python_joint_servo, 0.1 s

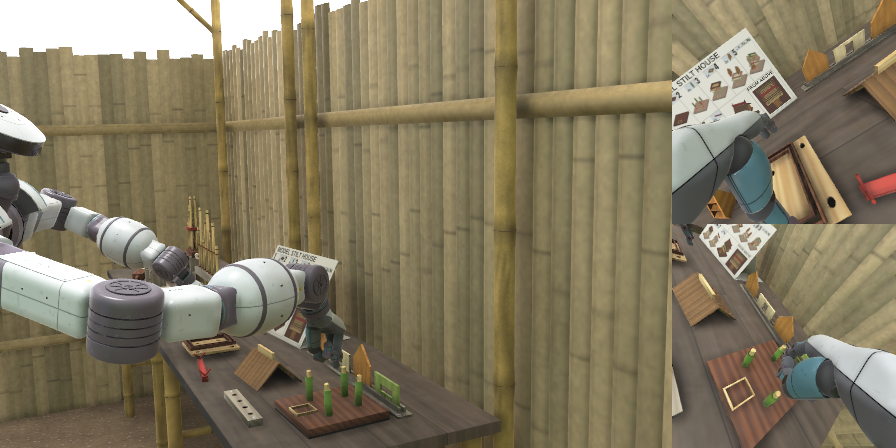R joints 101 44 -82 90 80 -55 0, 816 -150 130, -5 -5 -100, 70 71 -8, 0, tips 45 96 117, 40 136 150, 7 50 80. L joints 98 89 -96 122 41 -50 66, 581 483 67, -2 -1 -100, -98 -22 2, 119, tips 21 37 138, 30 -152 138, 6 -153 140. Torso joints 449. Base. Camera 535 -1655 672, 20 97 -13, 98 -21 -3
right.servo_j([1.770, 0.776, -1.423, 1.571, 1.388, -0.968, -0.001])
right.gripper.move(0.000)
right.move_thumb(0.045, 0.096, 0.117)
right.move_index(0.040, 0.136, 0.150)
right.move_middle(0.007, 0.050, 0.080)
left.servo_j([1.704, 1.548, -1.671, 2.123, 0.722, -0.865, 1.161])
left.gripper.move(0.119)
left.move_thumb(0.021, 0.037, 0.138)
left.move_index(0.030, -0.152, 0.138)
left.move_middle(0.006, -0.153, 0.140)
torso.move(0.449)
base.move(0.000, 0.000, 0.000)

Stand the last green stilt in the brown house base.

right.servo_j([1.740, 0.808, -1.396, 1.610, 1.363, -0.877, 0.006])
right.move_thumb(0.044, 0.096, 0.117)
right.move_middle(0.007, 0.050, 0.081)
left.move_thumb(0.021, 0.038, 0.137)
left.move_middle(0.006, -0.152, 0.139)
